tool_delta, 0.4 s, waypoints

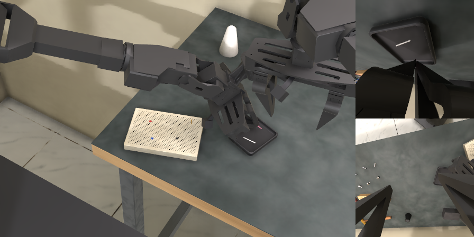R 187 534 492, 11 99 0, -89 10 44, 66. L 166 702 624, 67 73 11, -17 0 98, 1. Camera 732, 2 74 67, 100 -3 0

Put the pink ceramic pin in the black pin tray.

R500500500 L501500501500500500511
